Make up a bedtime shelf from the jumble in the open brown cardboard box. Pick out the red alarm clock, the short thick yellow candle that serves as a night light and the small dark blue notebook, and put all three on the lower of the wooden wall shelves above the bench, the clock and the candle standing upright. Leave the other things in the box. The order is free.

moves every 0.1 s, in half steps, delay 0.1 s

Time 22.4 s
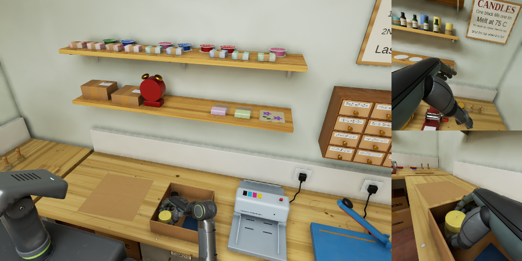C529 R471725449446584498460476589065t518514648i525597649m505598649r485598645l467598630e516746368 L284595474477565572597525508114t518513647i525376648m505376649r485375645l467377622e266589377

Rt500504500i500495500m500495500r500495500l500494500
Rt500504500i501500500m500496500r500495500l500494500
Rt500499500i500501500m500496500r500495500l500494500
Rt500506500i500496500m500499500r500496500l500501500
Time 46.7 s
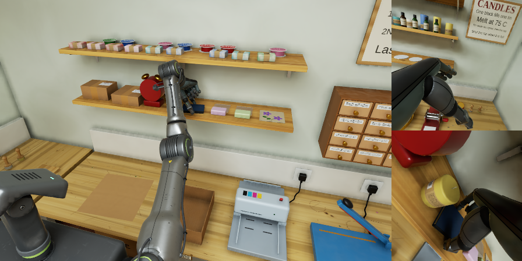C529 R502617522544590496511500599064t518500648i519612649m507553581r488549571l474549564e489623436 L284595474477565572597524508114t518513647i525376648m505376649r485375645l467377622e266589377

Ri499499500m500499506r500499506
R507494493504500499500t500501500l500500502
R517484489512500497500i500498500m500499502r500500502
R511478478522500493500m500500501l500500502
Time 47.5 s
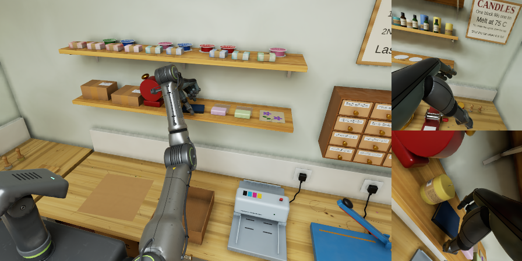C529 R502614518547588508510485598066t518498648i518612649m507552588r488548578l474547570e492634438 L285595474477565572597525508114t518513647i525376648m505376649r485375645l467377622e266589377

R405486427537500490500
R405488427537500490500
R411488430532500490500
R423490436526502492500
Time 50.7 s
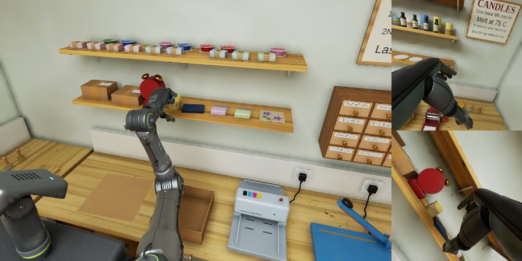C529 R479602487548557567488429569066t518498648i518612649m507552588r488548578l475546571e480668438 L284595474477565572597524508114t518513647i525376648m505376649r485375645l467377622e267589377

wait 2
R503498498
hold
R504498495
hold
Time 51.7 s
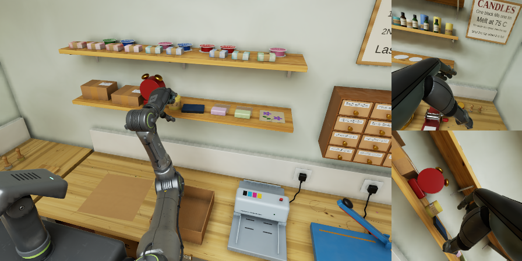C529 R480602487548557567488429569066t518498648i518612649m507552588r488548578l475546571e480668438 L284595474477565572597525508114t518513647i525376648m505376649r485375645l467377622e267589377

hold
hold
hold
hold
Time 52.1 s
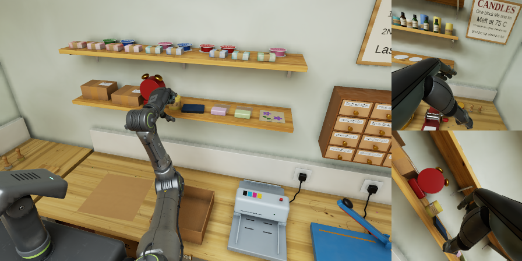C529 R480602487548557567488429570066t518498648i518612649m507552588r488548578l475546571e480668438 L284595474477565572597524508114t518513647i525376648m505376649r485375645l467377622e267589377

hold
hold
hold
hold
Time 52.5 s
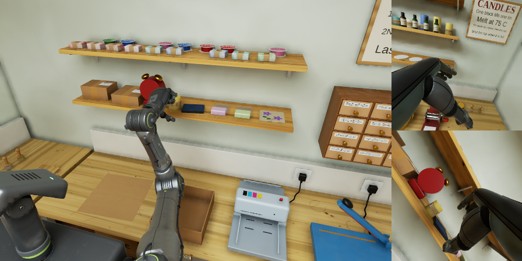C529 R480602487548557567488429570066t518498648i518612649m507552588r488548578l475546571e480668438 L284595474477565572597524508114t518513647i525376648m505376649r485375645l467377622e267589377

done
